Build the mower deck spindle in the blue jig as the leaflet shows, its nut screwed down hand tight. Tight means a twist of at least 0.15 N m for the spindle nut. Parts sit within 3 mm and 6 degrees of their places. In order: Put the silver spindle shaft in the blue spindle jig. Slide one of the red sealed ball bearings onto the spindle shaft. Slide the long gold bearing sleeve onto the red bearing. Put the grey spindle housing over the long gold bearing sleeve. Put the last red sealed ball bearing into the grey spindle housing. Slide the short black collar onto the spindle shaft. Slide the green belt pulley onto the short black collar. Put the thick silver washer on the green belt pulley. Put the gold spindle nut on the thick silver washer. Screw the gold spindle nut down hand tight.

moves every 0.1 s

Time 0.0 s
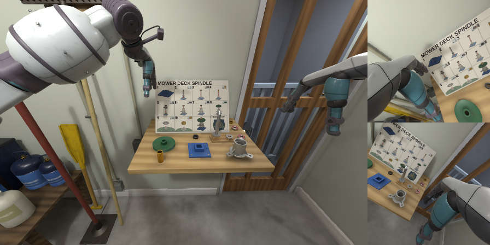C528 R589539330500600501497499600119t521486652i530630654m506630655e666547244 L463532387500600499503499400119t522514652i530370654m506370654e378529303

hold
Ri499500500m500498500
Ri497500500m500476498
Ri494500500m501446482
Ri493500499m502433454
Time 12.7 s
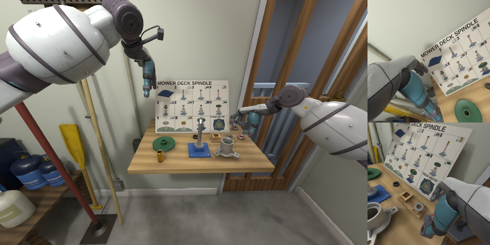C528 R571584382465593487462499593029t524524633i525592635m508554592e647578273 L463532387500600499503499400119t522514652i530370654m506370654e378529303

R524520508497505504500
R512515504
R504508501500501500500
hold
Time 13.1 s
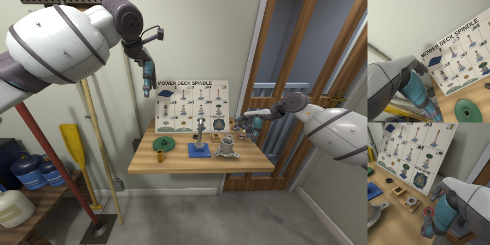C528 R576589384462591486465500594029t524524633i525592635m508554592e649580270 L463532387500600499503499400119t522514652i530370654m506370654e378529303

R500500500
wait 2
R500503500
R500507500
R500513500
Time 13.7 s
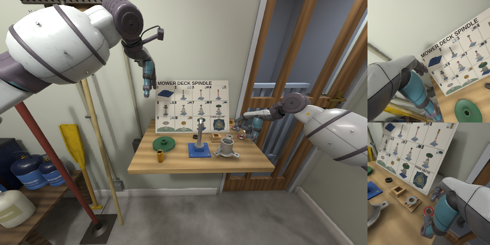C528 R576590384462591486466500594029t524524633i525592635m508554592e649580270 L463532387500600499503499400119t522514652i530370654m506370654e378529304

R500516500
R500515500
R500510500
hold
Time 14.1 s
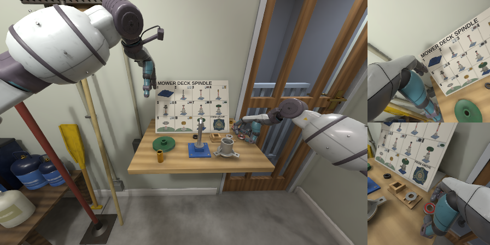C528 R576596384462591486466500594029t524524633i525592635m508554592e649582268 L463532387500600499503499400119t522514652i530370654m506370654e378529303

R500502500
Rt500502500i500499500
Rt500505500i500495500
hold
Rt500505500
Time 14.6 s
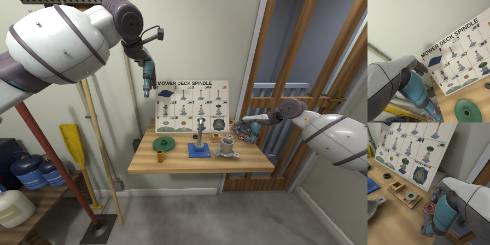C528 R576596384462591486466500594024t525527633i525589634m508554592e649582268 L463532387500600499503499400119t522514652i530370654m506370654e378529304

Ri501496501
Ri500496501
Rt499498500i500499500
Rt500501499i500498499
Rt500504499i501496498m500500496
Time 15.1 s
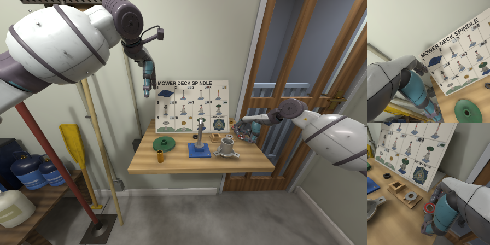C528 R576596384462591486466500594021t524528632i525586635m508554592e649582268 L463532387500600499503499400119t522514652i530370654m506370654e378529304

Rt500508499i501493498
Ri501494498m500500496
Rt500508498i501492498m500500496
Rm500500496
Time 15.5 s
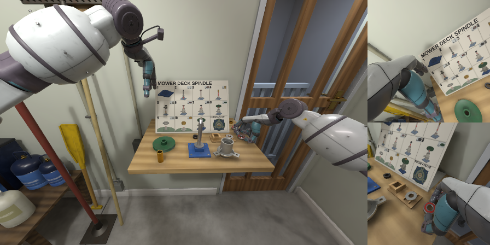C528 R576596384462591486466500594019t525530633i525585634m509554587e649582268 L463532387500600499503499400119t522514652i530370654m506370654e378529304

Rm500500496
Rm500500496
R499501500
R499495500m500500496
